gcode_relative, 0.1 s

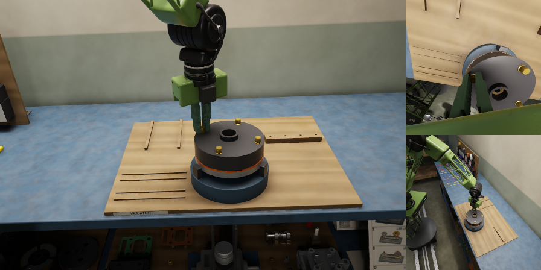R 798 -51 128, 0 0 -100, 86 -51 0, 11. Base. Camera 218 -441 538, 71 48 -51, 54 -84 -4

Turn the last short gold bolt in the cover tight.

G91 G1 X0.0 Y0.0 Z0.0 A0.0 B0.0 C-8.6 S8.2
